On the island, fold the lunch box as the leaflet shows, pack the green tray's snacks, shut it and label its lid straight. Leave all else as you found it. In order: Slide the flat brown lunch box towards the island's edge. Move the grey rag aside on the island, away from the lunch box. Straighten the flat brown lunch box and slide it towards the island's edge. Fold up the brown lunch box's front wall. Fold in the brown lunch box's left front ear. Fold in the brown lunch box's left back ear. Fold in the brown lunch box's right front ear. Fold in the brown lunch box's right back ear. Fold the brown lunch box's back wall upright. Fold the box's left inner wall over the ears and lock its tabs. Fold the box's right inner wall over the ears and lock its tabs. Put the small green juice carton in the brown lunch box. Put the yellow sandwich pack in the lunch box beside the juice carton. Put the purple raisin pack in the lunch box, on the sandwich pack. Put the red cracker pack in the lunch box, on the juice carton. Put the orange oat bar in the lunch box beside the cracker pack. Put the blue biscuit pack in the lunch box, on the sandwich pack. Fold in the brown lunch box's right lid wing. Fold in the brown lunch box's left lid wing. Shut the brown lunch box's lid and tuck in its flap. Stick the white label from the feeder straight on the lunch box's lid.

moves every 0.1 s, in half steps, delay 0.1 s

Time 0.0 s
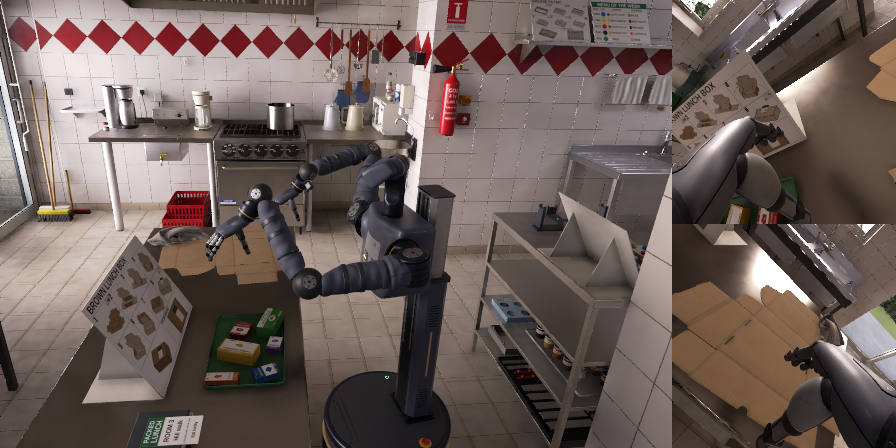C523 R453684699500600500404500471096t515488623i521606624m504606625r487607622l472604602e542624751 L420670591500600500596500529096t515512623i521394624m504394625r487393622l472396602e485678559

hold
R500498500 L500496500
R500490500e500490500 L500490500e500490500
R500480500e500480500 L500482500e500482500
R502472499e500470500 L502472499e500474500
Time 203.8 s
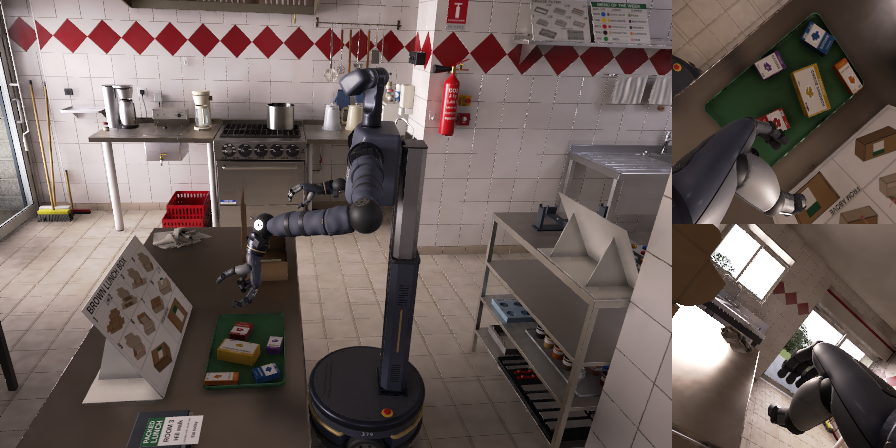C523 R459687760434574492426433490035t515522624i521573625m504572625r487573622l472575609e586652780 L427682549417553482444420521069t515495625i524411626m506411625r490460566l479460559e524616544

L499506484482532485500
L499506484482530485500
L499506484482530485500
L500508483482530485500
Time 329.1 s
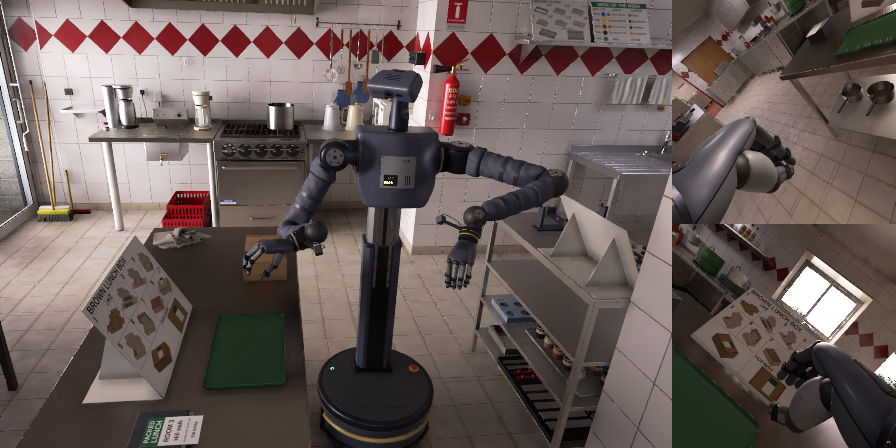C523 R450672557448582476426443466031t515524624i521570626m504570625r488571622l472573609e465677645 L597676563492598484544518588000t515457624i522447626m504449625r487449622l472447610e685612626

R498500501 B500500537
B500500531
B500500525
R498500501 B500500518
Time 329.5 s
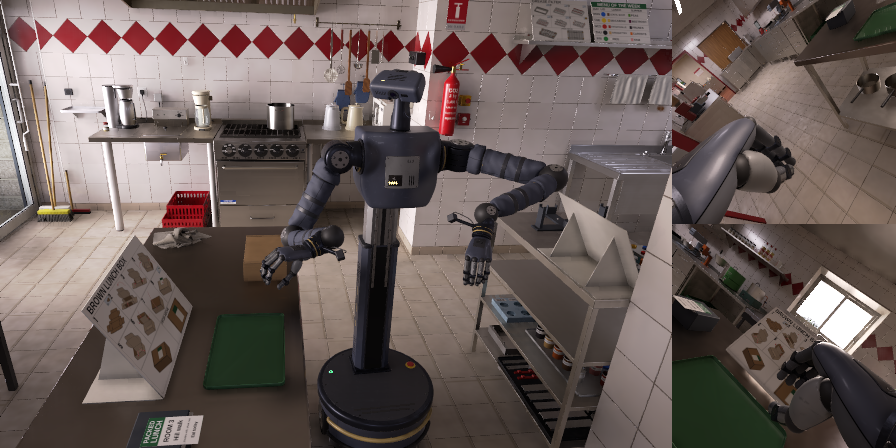C523 R464672546451582470430443458031t515524624i521570626m504570625r488571622l472573609e469677637 L610676568493598483534518592000t515457624i522447626m504449625r487449622l472447610e690612638

R497500502 L499500498 B500500511
B500500505
B503500500
R499500498 Lt500498499 B510500497
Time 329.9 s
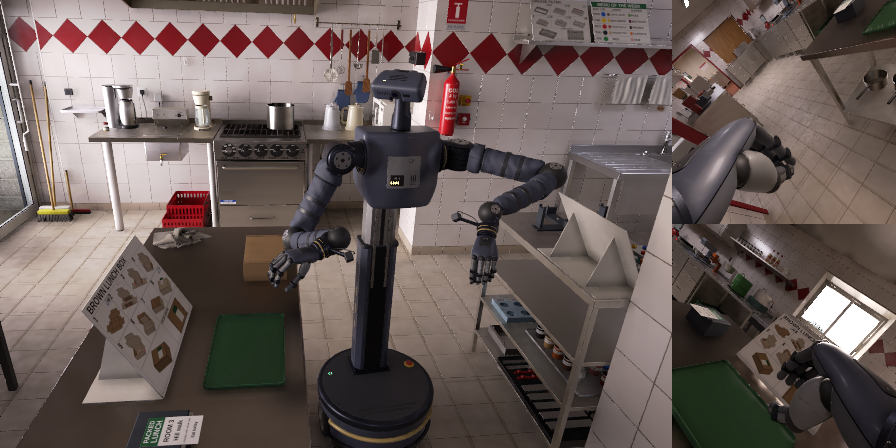C523 R468672544452582469431443456031t515524624i521570626m504570625r488571622l472573609e470677635 L613676569494598483532518593000t515457624i522447626m504449625r487449622l472447610e691612640

B519500494
L501504494 B527500492
B534500490
B541500488
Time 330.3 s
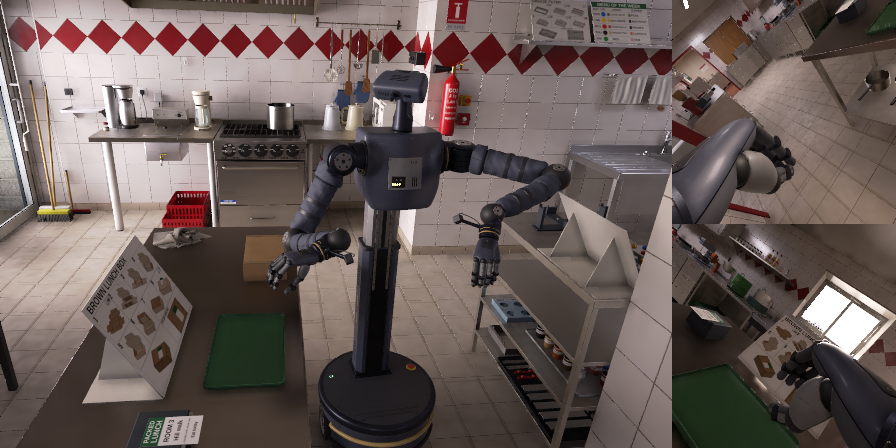C523 R467672537451582469430442457031t515524624i521570626m504570625r488571622l472573609e471677626 L613676560494598483533518593000t514457623i522448626m504449625r487449622l472447610e692612627

B548500486
B554499484
B559499483
B563499483
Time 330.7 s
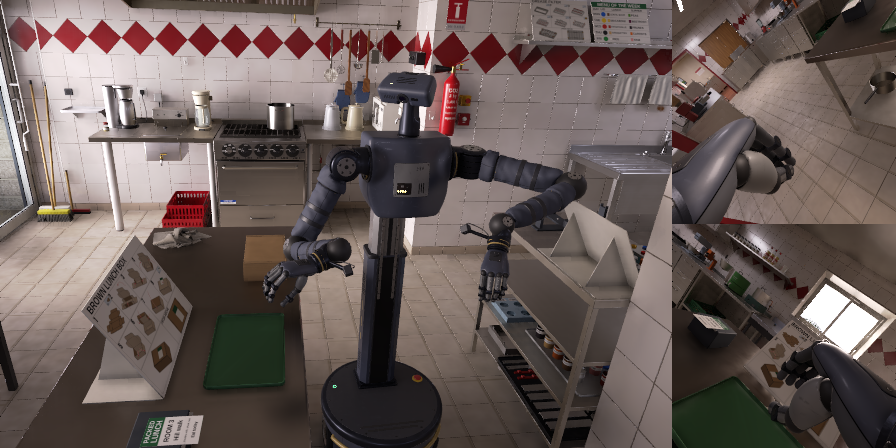C523 R465672520450582472429442460031t515524624i521570626m504570625r488571622l472573609e473677607 L612676537493598483537518591000t514457623i522448626m504449625r487449622l472447610e694612599

B567499483
Lt501497499 B569499481
B571499481
B572499481
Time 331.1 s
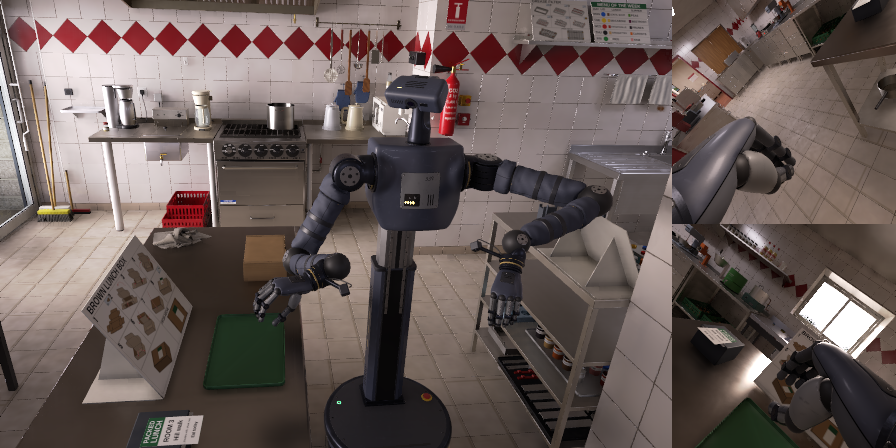C523 R463672496449582474427443464031t515524624i521570626m504570625r488571622l472573609e475677583 L610676505492598484542518589000t515457623i522448626m504449625r487449622l472447610e695612563

B572499481
B570499481
B568499481
B566499482
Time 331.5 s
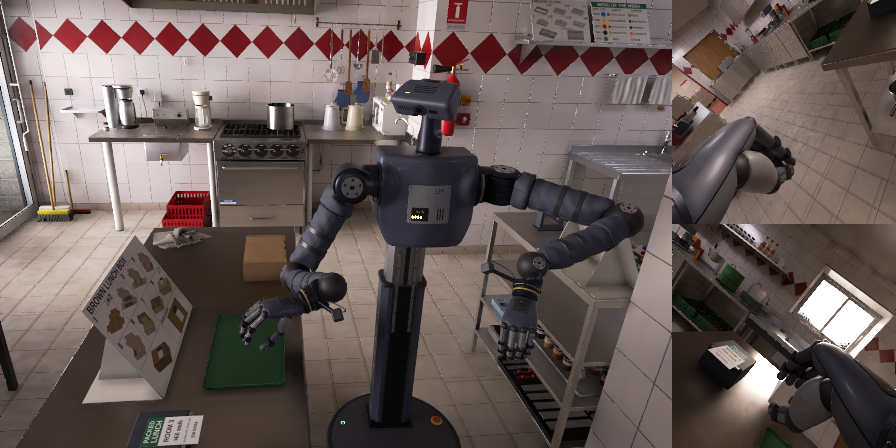C523 R458672471447582478425443468031t515524624i521570626m504570625r488571622l472573609e475677558 L605676472491598485547518587000t515457623i522448626m504449625r487449622l472447610e694612525

B562499484
B556499485
B551499487
B545499489
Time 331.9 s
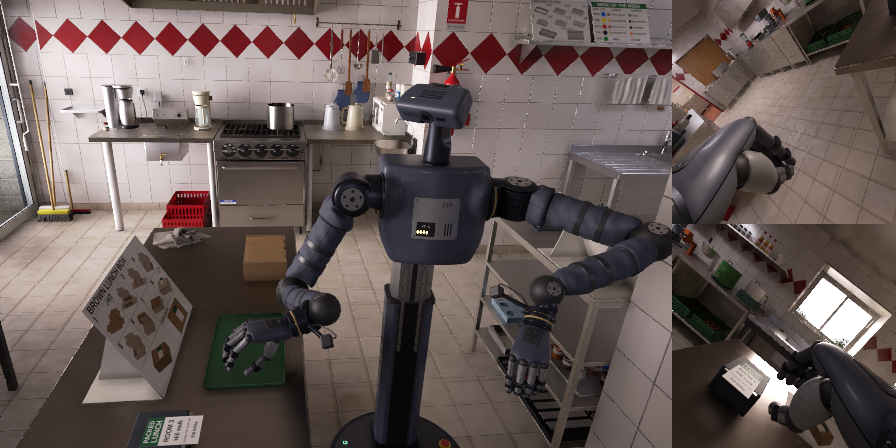C523 R453672451446582480423443472031t515524624i521570626m504570625r488571622l472573609e474677538 L600676444491598485551518584000t515457623i522448626m504449625r487449622l472447610e691612495

B538499491
B531500493
B523500495
B515500496
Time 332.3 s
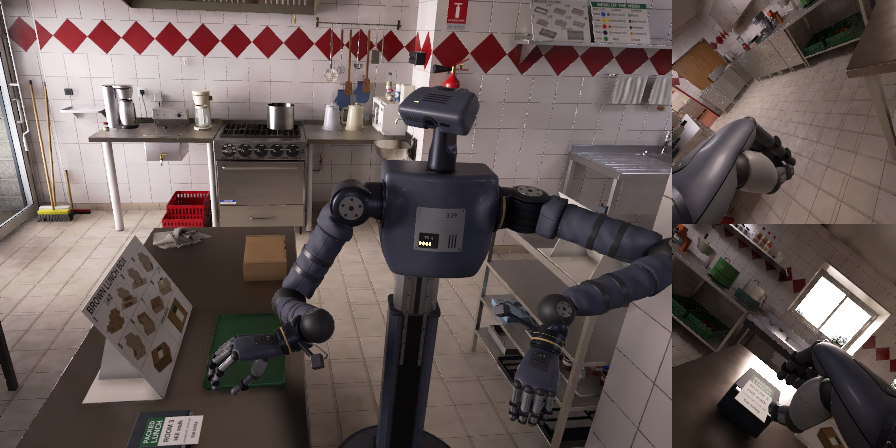C523 R449672438446582482422443474031t515524624i521570626m504570625r488571622l472573609e474677526 L596676428490598485553518583000t515457623i522448626m504449625r487449622l472447610e689612478

hold
hold
hold
hold
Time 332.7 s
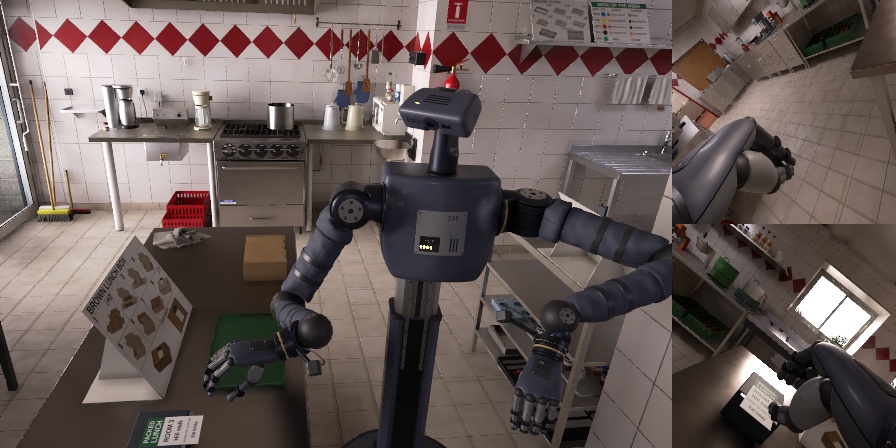C523 R449672437446582482422443474031t515524624i521570626m504570625r488571622l472573609e473677525 L595676426490598485554518582000t515457623i522448626m504449625r487449622l472447610e689612476

hold
hold
hold
hold
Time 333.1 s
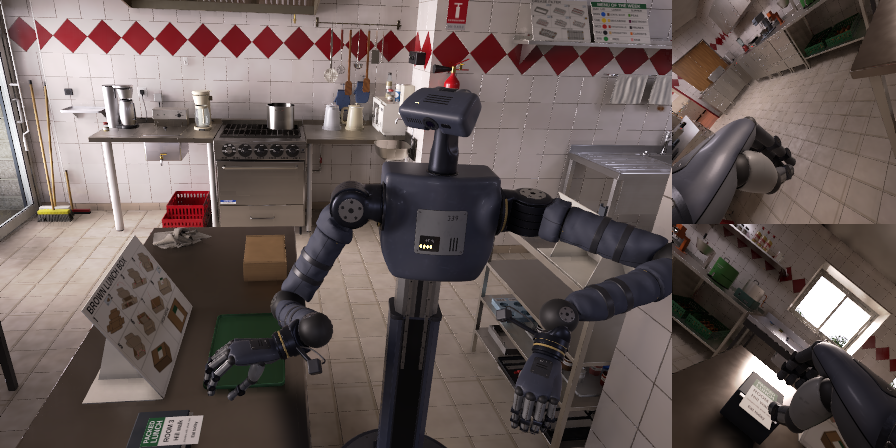C523 R449672437446582482422443474031t515524624i521570626m504570625r488571622l472573609e473677525 L596676426490598485554518582000t515457623i522448626m504449625r487449622l472447610e689612476

R502526506495500513500t500501500i500499500m500499500r500499500l500499500
R500556507491502529500t501500500m500501500r500498500l500498500
R500570507490502534500t501504499i500497499m500499500
R500568507490504534500t500502500i500498500m500498500r500498500l500498500e507504524
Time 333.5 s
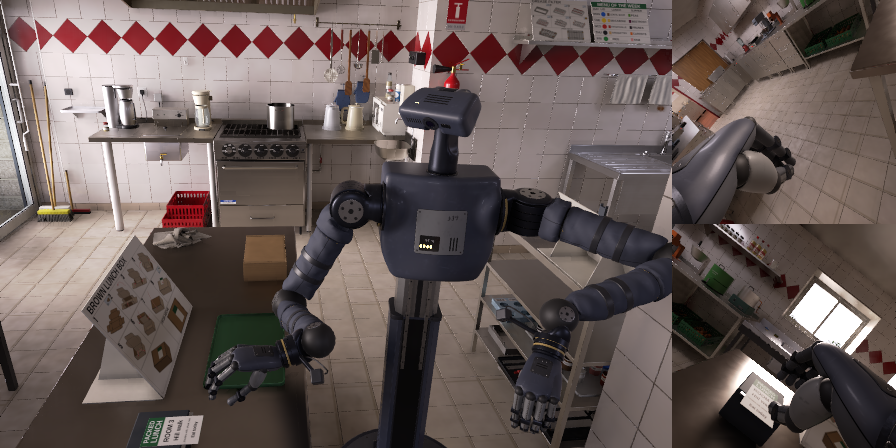C523 R448679438435573479430432478030t515525624i521569626m504570625r488570622l472571609e475678531 L596676426490598485554518582000t515457623i522448626m504449625r487449622l472447610e689612476

R499564508490504534500t500505500i500497500m500499500
R495562506491502533500t500500501i500499500m500498500r500498500
R488558504492502530500t500503499i500497499
R484550501492502527500t500499500i500501500
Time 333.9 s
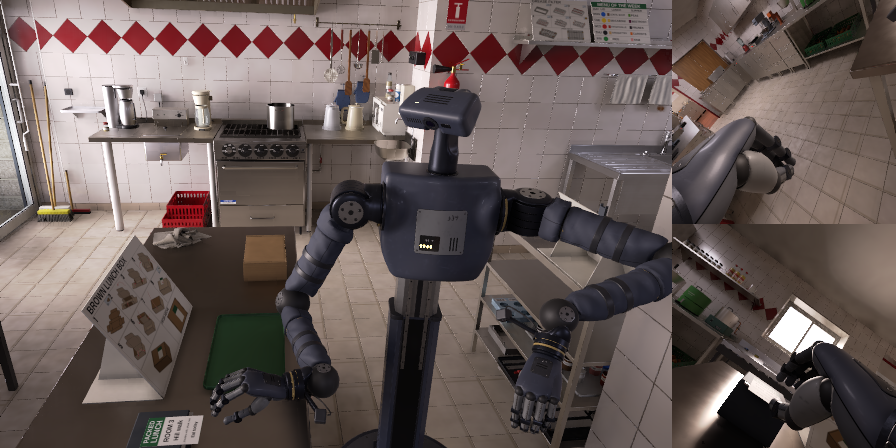C523 R447691439420556476447417484024t515528624i521566625m504568625r488568622l472570609e476679532 L596676426490598485554518582000t515457623i522448626m504449625r487449622l472447610e689612476

R488530501494502516500
hold
hold
hold
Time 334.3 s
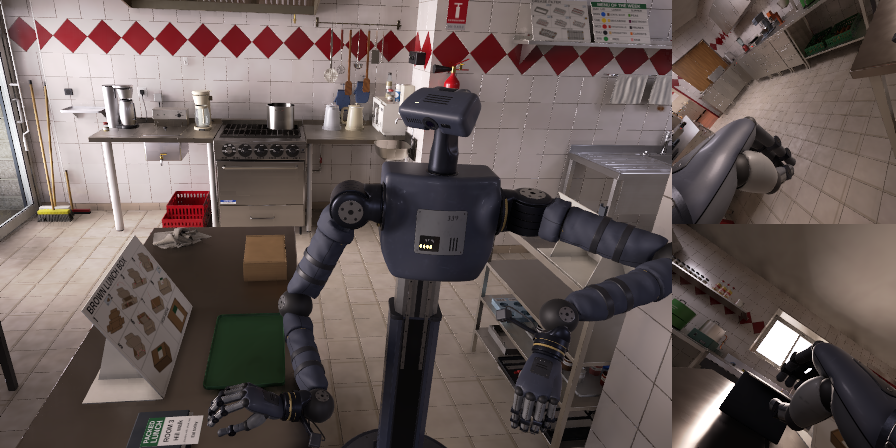C523 R445697439413544475458410488024t515528624i521567625m504567625r488567622l472570609e478679531 L596676426490598485554518582000t515457623i522448626m504449625r487449622l472447610e689612476

hold
R500500500
hold
hold
R486498500l500499500
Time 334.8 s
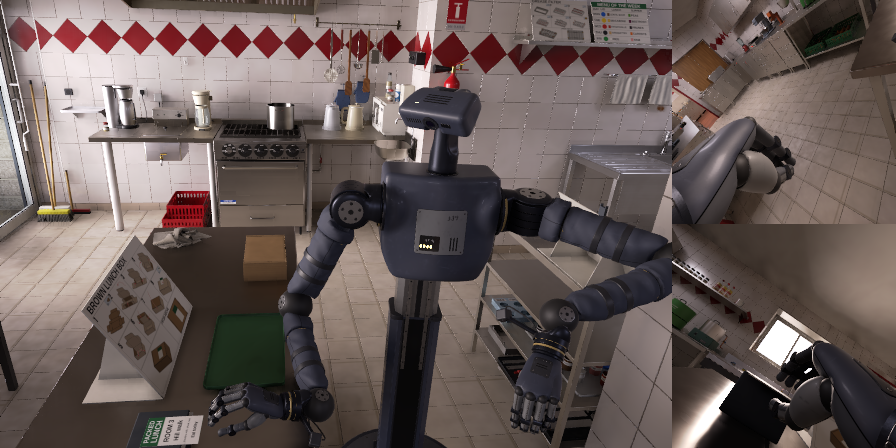C523 R445697439414544475458410488024t515528624i521567625m504567625r488567622l472570609e478679531 L596676426490598485554518582000t515457623i522448626m504449625r487449622l472447610e689612476

R472498498r500499500l500498500
R466500497t500504499i500498499m500499500
R471500496t500501500i500498500m500498500r500499500
R472500498t500505499i500498500m500499500l500499500
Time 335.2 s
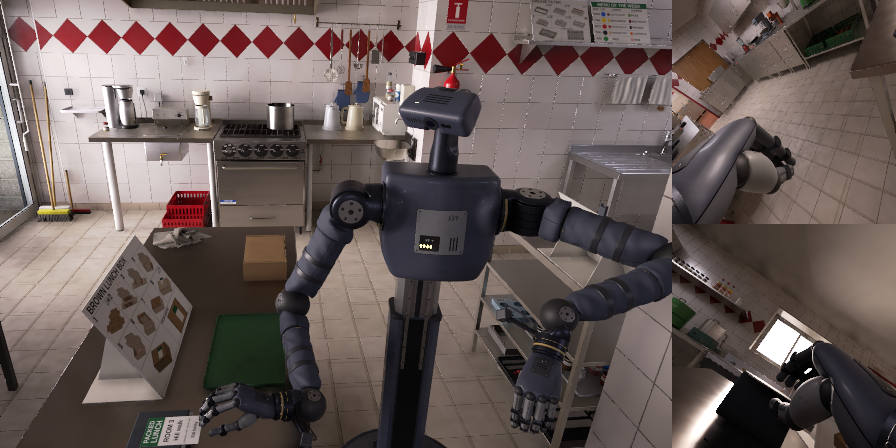C523 R438697439414544475458410488021t515530624i521565625m504566625r488566622l473568609e475678531 L596676426490598485554518582000t515457623i522448626m504449625r487449622l472447610e689612476

R477500499t500500501m500498501r500497500l500497500
R484500499t500502500m500499500
Rt501511497i500494499m500496499
R497498500t500502500i500499500m500498500
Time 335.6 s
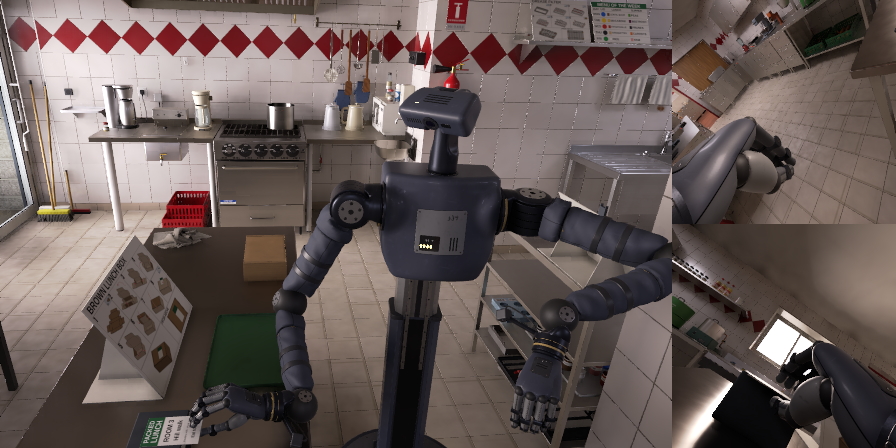C523 R435697438414544475458410488014t516534623i521563625m504564625r488563622l473565609e474677530 L596676426490598485554518582000t515457623i522448626m504449625r487449622l472447610e689612476

Rt500507498i500496499m500497499r500497500l500497500
Rt499495501i500502500m500501500
Rt500505498i500496499m500498499
Rt499497502i500500501m500498501
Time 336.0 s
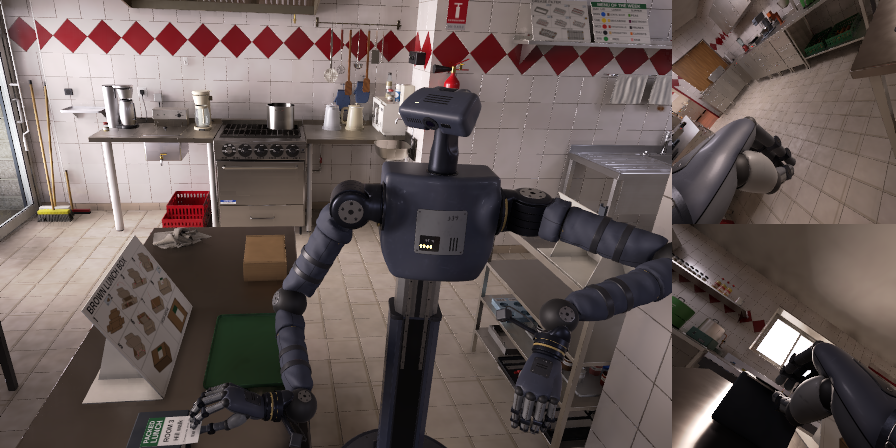C523 R435697438414544475458410488010t515536623i521561624m504562625r488560622l473563609e474677530 L596676426490598485554518582000t515457623i522448626m504449625r487449622l472447610e689612476

Rt500501500i500500501m500499500
Rt501512496i500495498m500497499
Rt500499501i500498500m500499500r500497500l500497500
Rt500501500i500498500m500499500
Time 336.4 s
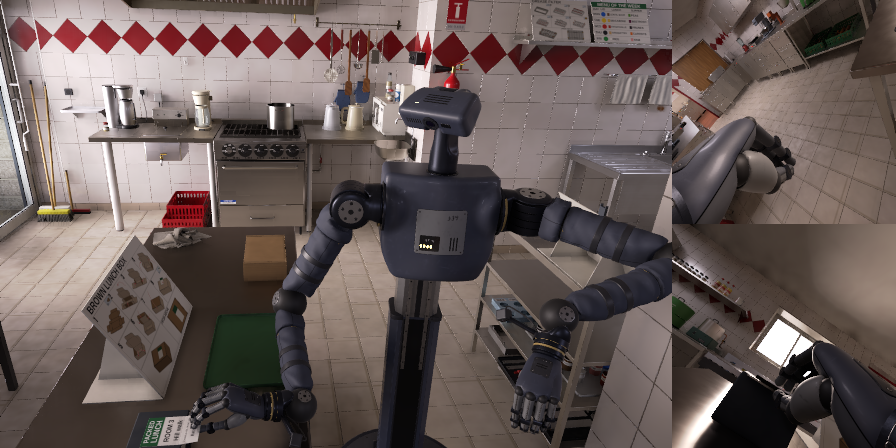C523 R435697438414544475458410488001t516542622i521558624m504559624r488560622l473562609e474677530 L596676426490598485554518582000t515457623i522448626m504449625r487449622l472447610e689612476

Rt501508497i500495498m500497499r500496500l500496500
Rt503522490i500488495m500493497r500499500l500499500
Rt499492502i500504501m500499501
Rt500497501i500499500m500501501r500499500l500498500
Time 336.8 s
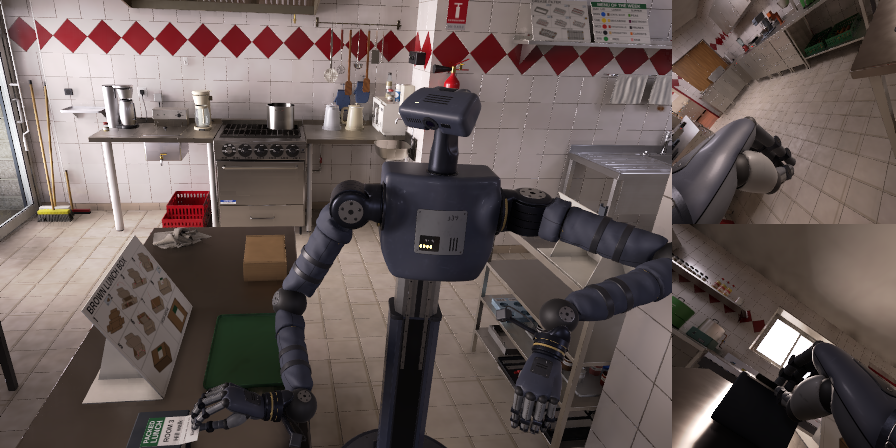C523 R435697438414544475458410488000t516544621i521557624m504557624r488557622l473559609e474677530 L596676426490598485554518582000t515457623i522448626m504449625r487449622l472447610e689612476

Rt501508497i499494498m500499499
Rt502518493i499491497m500497498
Rt502514494
Rt502512495i500491497m500496499r500498499l500499500
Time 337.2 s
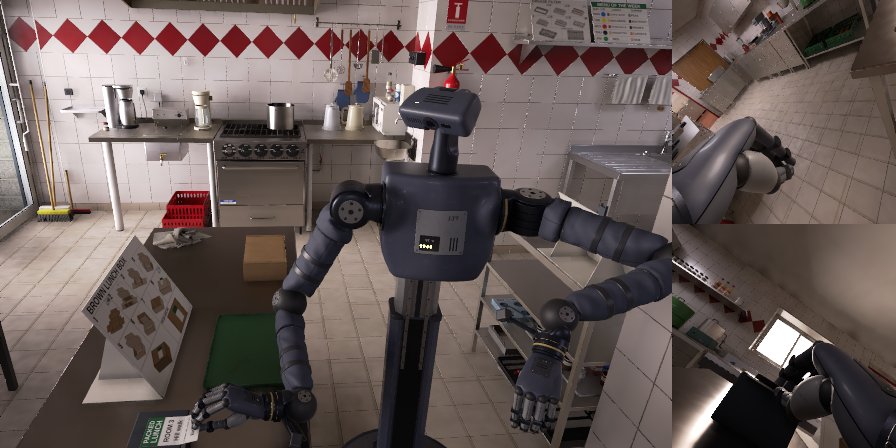C523 R435697438414544475458410488000t516544621i520556624m504557624r488556622l473557609e474677530 L596676426490598485554518582000t515457623i522448626m504449625r487449622l472447610e689612476

Rt502514494i500489496m501495498r500496498
Rt502516492i500488495
Rt502518492i499487495m500494498l500499500
hold
R500502500
Rt502519491m501494497l500499500
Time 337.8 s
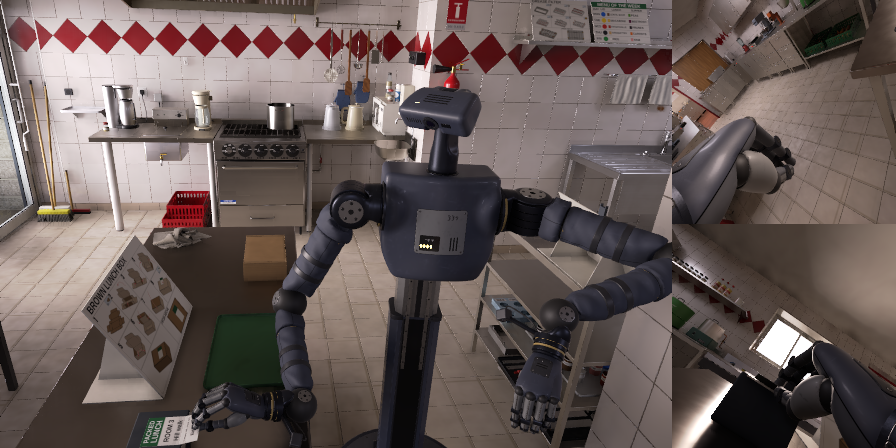C523 R435697438413544475458410488000t516544622i521555624m503556624r488555621l473555609e474677530 L596676426490598485554518582000t515457623i522448626m504449625r487449622l472447610e689612476

Ri499486494
hold
hold
R497494500
R496488501
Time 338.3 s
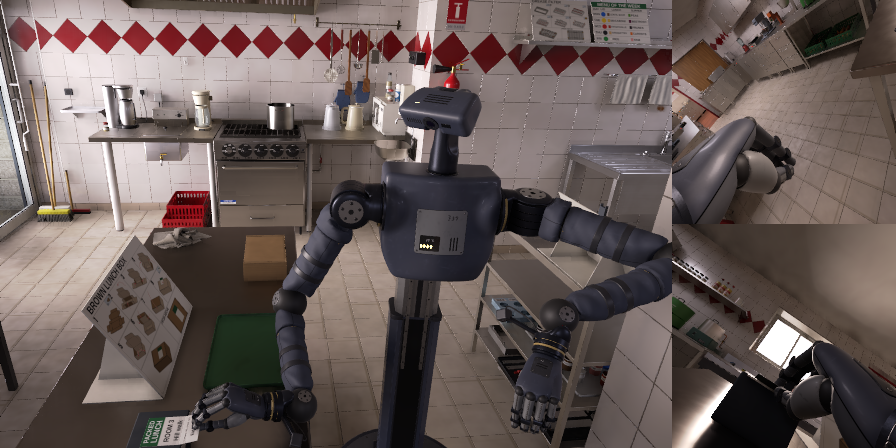C523 R435696438413544475458410488000t515545622i520555624m504555624r488554621l473554609e474677530 L596676426490598485554518582000t515457623i522448626m504449625r487449622l472447610e689612476

R496484501
R494482499
R493478500
R493474500
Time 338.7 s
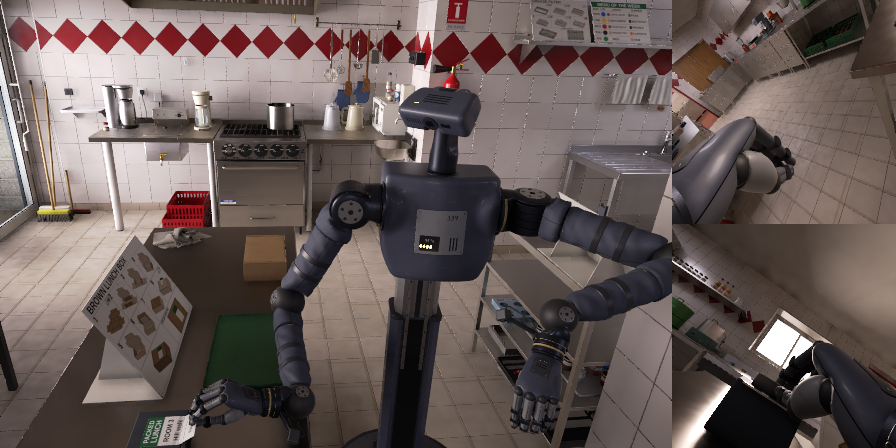C523 R433692438414544475458410488000t516546621i520556624m504555624r488553620l473554609e472676531 L595676426490598485554518582000t515457623i522448626m504449625r487449622l472447610e689612476

R491474501
R490474500e481490501
R487470499
R484466499
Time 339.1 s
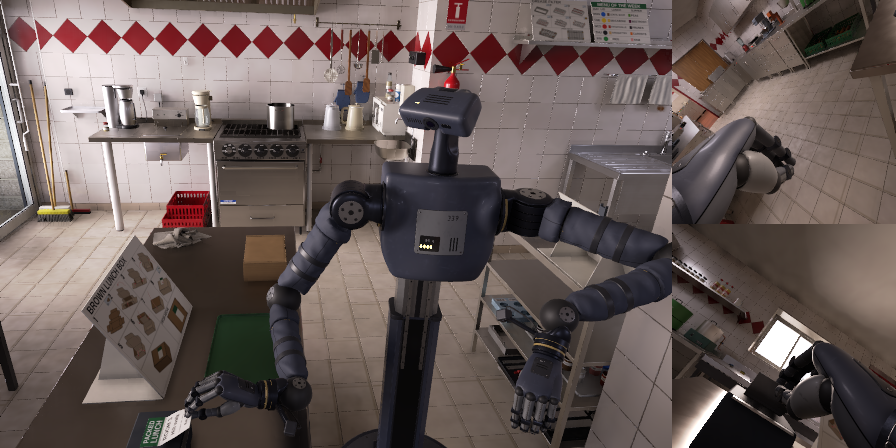C523 R431687438414544475458410488000t516546621i520556624m504555624r488552620l473554609e469675531 L596676426490598485554518582000t515457623i522448626m504449625r487449622l472447610e689612476

R483462500
R484462499
R486458498
R487454499
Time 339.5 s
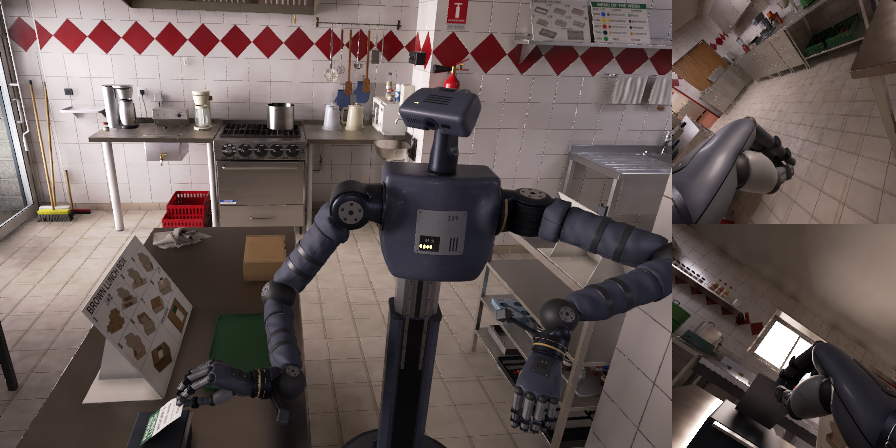C523 R428678437414544475458410488000t516546621i520556624m504555624r488552620l473554609e465672532 L596676426490598485554518582000t515457623i522448626m504449625r487449622l472447610e689612476

R490452500
R493450500
R506446501
R516446501e488490496
